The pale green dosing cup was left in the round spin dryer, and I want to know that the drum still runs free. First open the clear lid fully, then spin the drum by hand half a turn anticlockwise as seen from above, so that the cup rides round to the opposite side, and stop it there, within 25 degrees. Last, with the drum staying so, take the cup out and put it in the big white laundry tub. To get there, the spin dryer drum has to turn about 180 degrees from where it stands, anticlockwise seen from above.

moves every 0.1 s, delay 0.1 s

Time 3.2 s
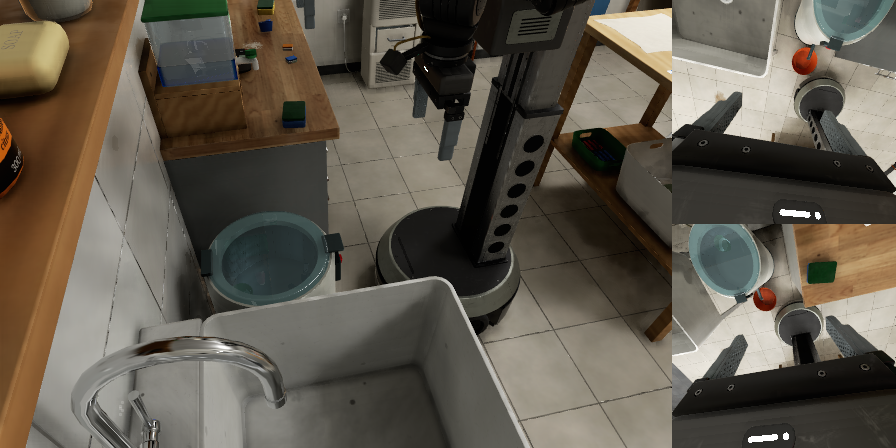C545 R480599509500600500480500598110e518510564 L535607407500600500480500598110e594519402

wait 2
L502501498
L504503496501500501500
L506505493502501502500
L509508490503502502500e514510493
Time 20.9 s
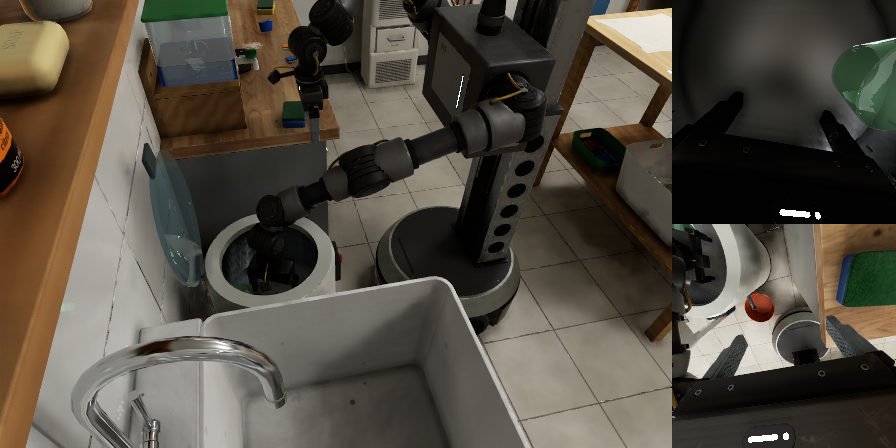C545 R480671509500600500480500598110e518582564 L453762442500600500403500524107e512666457

L500506501500466500500
R499501499 L501506500500456500500
L501505501500451500500
L501505501500449500500
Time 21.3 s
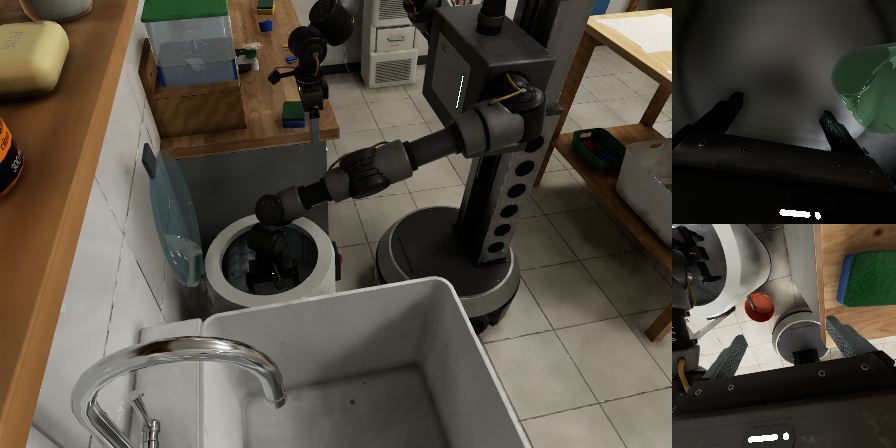C545 R480671509500600500480500598110e518582564 L453762442500600500404500473107e513670461

L501505500500448500500
L501505500500447500500
L501506500500448500500
L501506501500449500500
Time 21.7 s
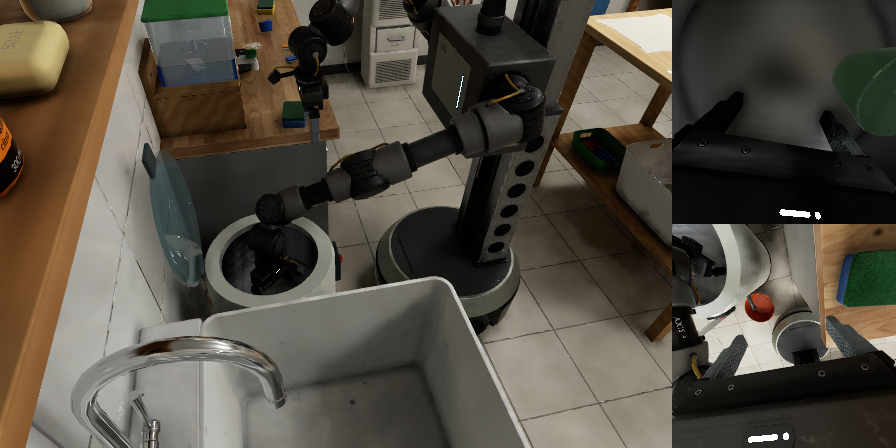C545 R480671509500600500480500598110e518582564 L453762442500600500449500414107e513674464

L501506501500449500500
L501506500500449500500
L501506500500449500500
L501505500500449500500
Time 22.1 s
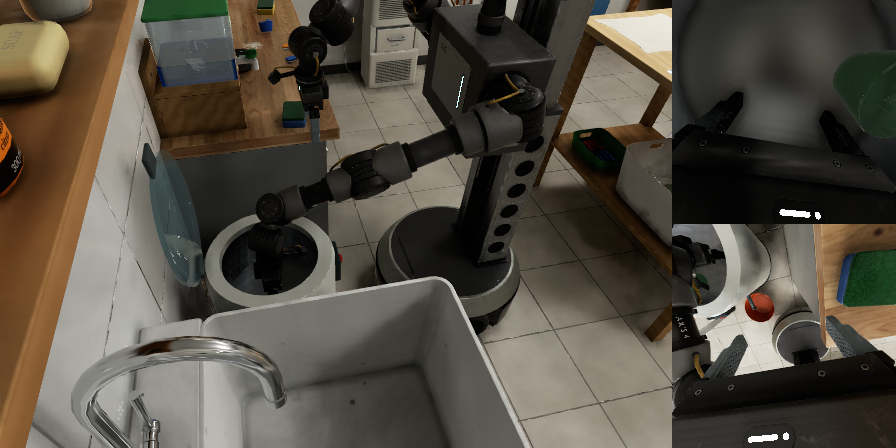C545 R480671509500600500480500598110e518582564 L453762442500600500522500403108e513675465

L501505500500450500500
L501505500500451500500
L501505500500453500500
L501505500501460500500
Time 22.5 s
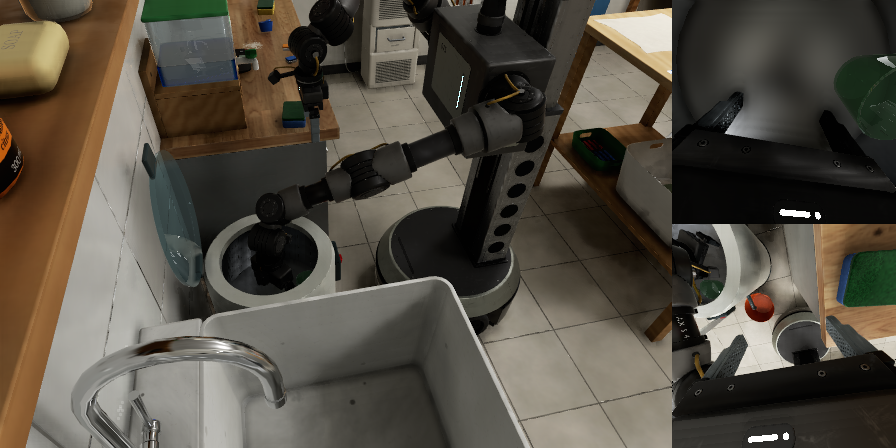C545 R480671509500600500480500598110e518582564 L453762442500600499582500443108e513675465

L501506501501469500500
L500506500500478500500
L500506500500486500503
L500506500500493500500
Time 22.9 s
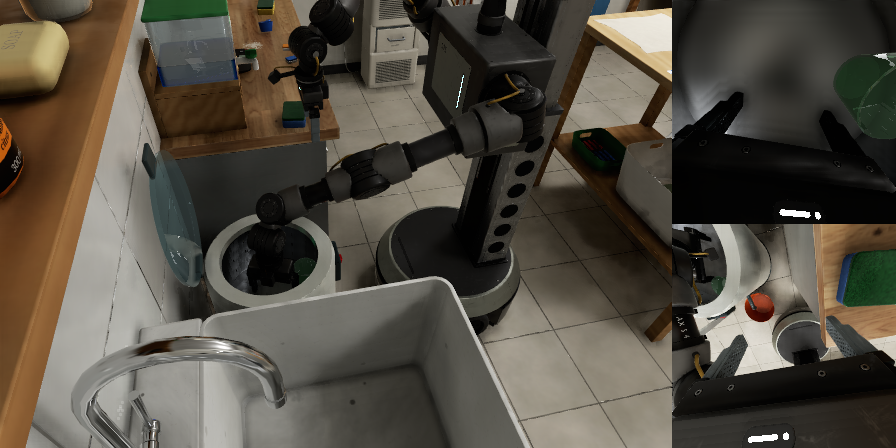C545 R480671509500600500480500598110e518582564 L453762442500600500598500482107e513675465

L501506500500498500500
hold
hold
hold
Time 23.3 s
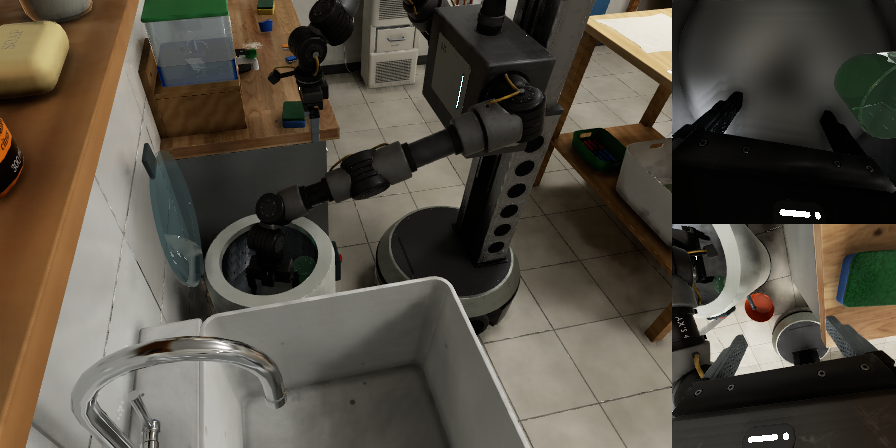C545 R480671509500600500480500598110e518582564 L453762442500600500599500486109e513675465

hold
L501505500
L501499500e499496498
L501494500500502500500e497487493
L501491500500509500500e497478484
